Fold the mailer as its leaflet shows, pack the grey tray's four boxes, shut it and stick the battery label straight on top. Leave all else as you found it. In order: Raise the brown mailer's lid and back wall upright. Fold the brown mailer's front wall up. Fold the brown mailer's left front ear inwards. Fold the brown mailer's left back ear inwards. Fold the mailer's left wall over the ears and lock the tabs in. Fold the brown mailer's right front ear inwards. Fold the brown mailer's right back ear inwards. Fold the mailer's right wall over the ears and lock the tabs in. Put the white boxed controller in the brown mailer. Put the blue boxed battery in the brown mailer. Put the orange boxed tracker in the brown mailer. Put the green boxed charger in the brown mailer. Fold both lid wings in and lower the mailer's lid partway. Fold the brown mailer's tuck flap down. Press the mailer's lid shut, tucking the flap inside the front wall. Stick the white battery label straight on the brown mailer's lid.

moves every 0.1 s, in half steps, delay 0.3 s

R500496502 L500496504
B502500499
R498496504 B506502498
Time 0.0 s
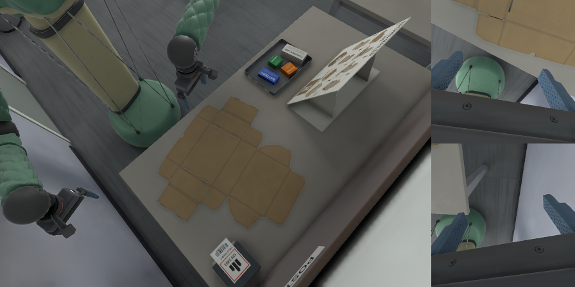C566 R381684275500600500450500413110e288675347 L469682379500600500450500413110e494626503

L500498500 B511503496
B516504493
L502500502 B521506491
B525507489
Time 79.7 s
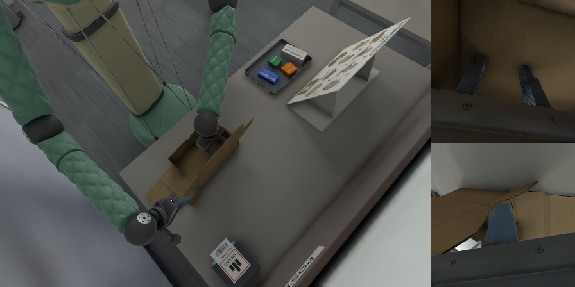C566 R461708286543577547449564443000e342666343 L480731346500600500433500426050e496655469

R469514531
R461506541e469516529
R457510549
R463512555
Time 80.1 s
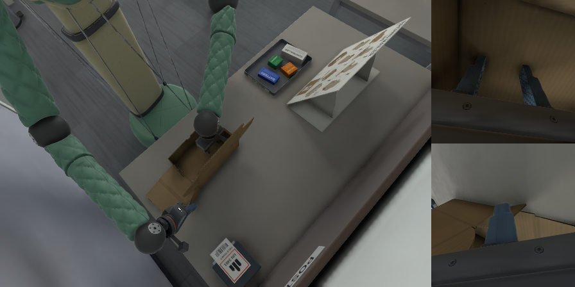C566 R463717283543577547449564443000e346666342 L480731346500600500433500426050e496655469

R475512555
R487514558
R499514562
R513512562
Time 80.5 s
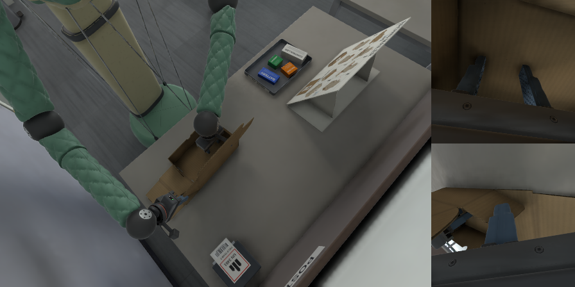C566 R455720293543577547449564443000e336669350 L480731346500600500433500426050e496655469

R523510557498502498500
R531508547490510494500
R537506539484516488500
R545506535480520484500
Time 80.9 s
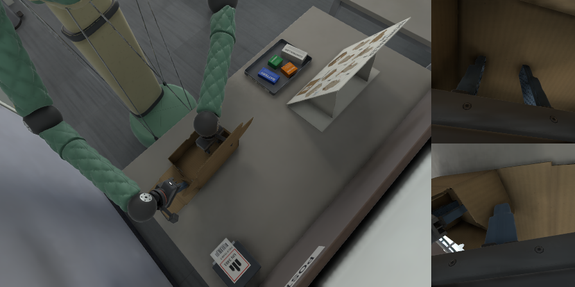C566 R454723306543577547449564443000e331673358 L480731346500600500433500426050e496655469

R551504527478520481500
R548504519482518486500
R538502509486514490500
R526502501490508494500
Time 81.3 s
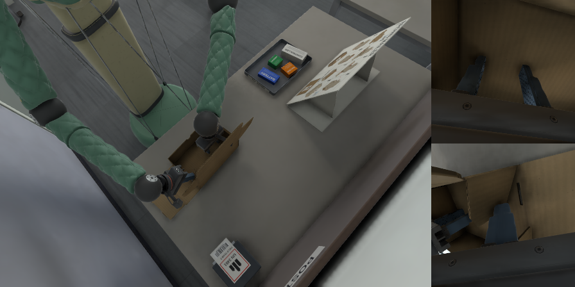C566 R462725314554577534447562442000e330677369 L480731346500600500433500426050e496655469

R516500498494504496500
R506498498
R498498500
R480498502506494504500
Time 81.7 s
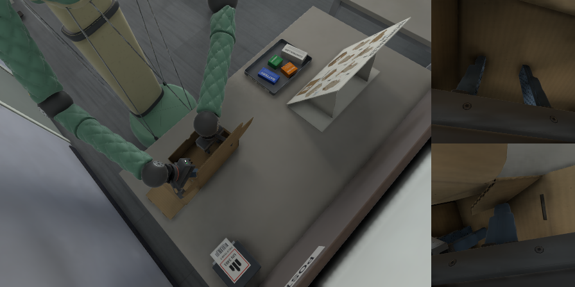C566 R471726316563575520446560441000e332680377 L480731346500600500433500426050e496655469

R462498501512488510500
R450498491518484514500e497486454
R446498481522480517500
R451498473522478517500
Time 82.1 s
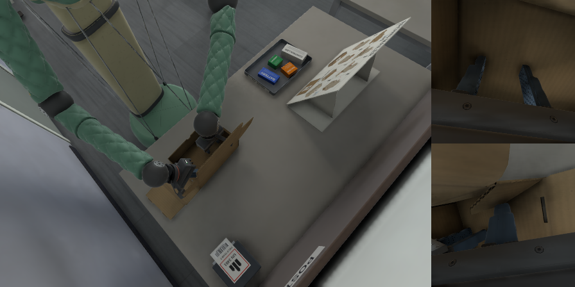C566 R470726316562575521447560441000e332680377 L480731346500600500433500426050e496655469

R461496467520480516500
R467496461514486510500
R473496459
R483496474
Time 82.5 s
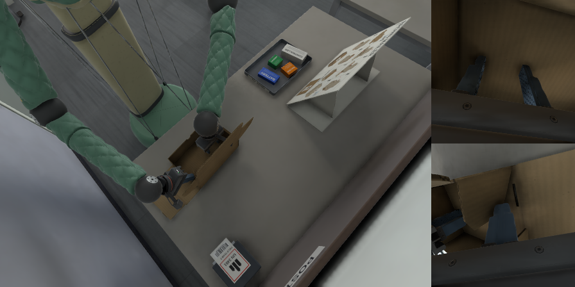C566 R459727312549577540448563442000e331676365 L480731346500600500433500426050e496655469

hold
hold
hold
R484492492492500508500
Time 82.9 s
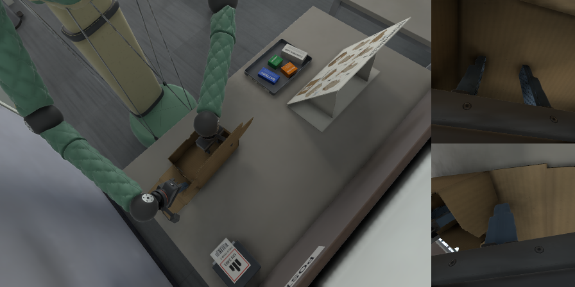C566 R453726304543577547449564443000e331672357 L480731346500600500433500426050e496655469

R464488481484500516500
R449484473480500520500
R443482471478500521500
R439480467473500523500
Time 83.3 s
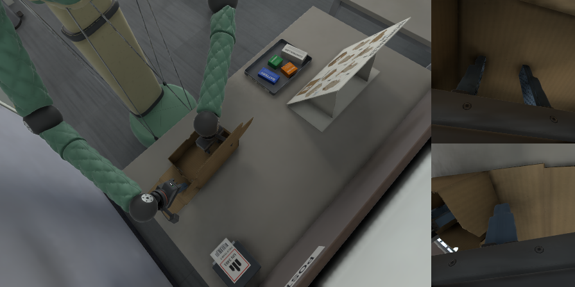C566 R452726303541579545447562441000e330672356 L480731346500600500433500426050e496655469

R439482465473500523500
R443488463475500523500
R445496461475500523500
R447508459473500523500e487482478
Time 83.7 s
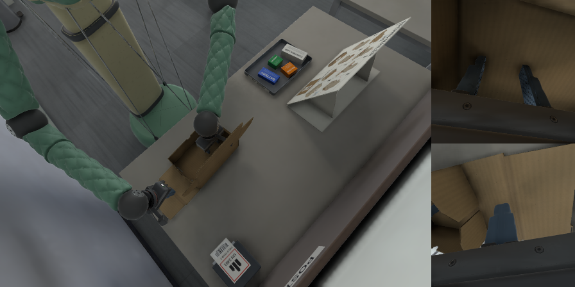C566 R440723296528591530439541432000e320667351 L480731346500600500433500426050e496655469

R453518459476500521500
R463524465480500520500
R475526473484500514500
R486530486490500508500
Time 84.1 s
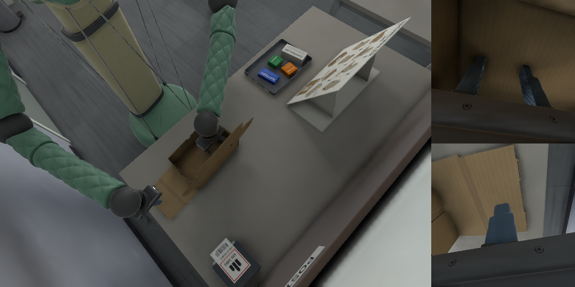C566 R428722287511599512434517427000e313662345 L480731346500600500433500426050e496655469

R494530496496500504500
R502516506
R508504510
R508498512
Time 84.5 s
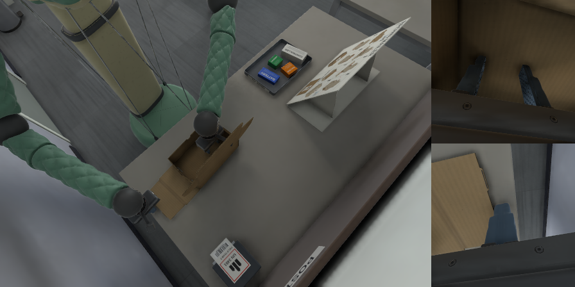C566 R422729281501600500433501426000e312660343 L480731346500600500433500426050e496655469

R508498512
hold
R504498504
hold
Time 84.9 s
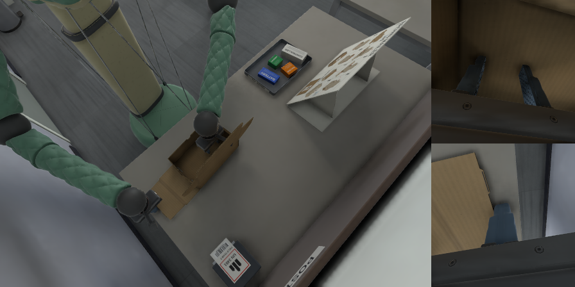C566 R423732282500600500433500426000e313661344 L480731346500600500433500426050e496655469

hold
R504496502 L500516504
R506494502502498498500 L500518504
R506490502504498494500
R506484502508500490500
R506478504514500488500
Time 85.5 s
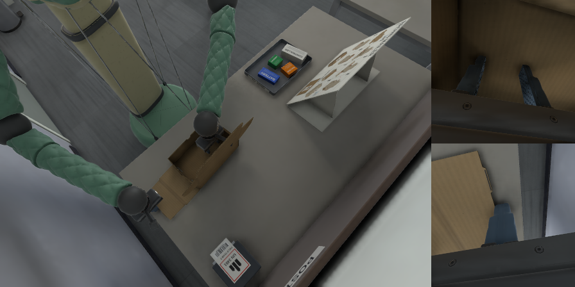C566 R423732283500600499433499426000e314661344 L480731346500600500433500426050e496655469

R506474506516500484500
R506470508520500480500
R508466510522500479500
R510466512524500479500
